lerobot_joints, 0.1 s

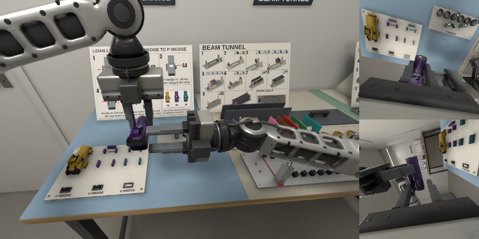R joints 60 51 -74 120 -24 23 5, 366 21 169, 3 100 0, -1 0 -100, 40. L joints 103 22 -81 97 103 -102 75, 410 47 181, 0 0 -100, -3 -100 0, 28. Torso joints 368. Base. Camera 127 -10 396, 80 -9 -59, -11 -99 0
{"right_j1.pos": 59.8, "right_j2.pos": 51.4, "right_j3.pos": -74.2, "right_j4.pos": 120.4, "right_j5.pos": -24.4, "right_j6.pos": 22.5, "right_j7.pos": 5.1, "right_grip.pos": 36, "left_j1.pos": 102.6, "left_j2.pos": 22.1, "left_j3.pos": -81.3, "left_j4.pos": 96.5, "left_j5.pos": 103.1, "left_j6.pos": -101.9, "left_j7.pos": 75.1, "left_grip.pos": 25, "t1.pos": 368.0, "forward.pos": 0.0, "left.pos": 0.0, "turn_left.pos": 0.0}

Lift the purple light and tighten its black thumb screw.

{"right_j1.pos": 61.5, "right_j2.pos": 50.2, "right_j3.pos": -74.3, "right_j4.pos": 116.4, "right_j5.pos": -22.7, "right_j6.pos": 24.8, "right_j7.pos": 4.6, "right_grip.pos": 36, "left_j1.pos": 102.6, "left_j2.pos": 22.1, "left_j3.pos": -81.1, "left_j4.pos": 96.6, "left_j5.pos": 103.5, "left_j6.pos": -101.9, "left_j7.pos": 75.2, "left_grip.pos": 0, "t1.pos": 368.3, "forward.pos": 0.0, "left.pos": 0.0, "turn_left.pos": 0.0}
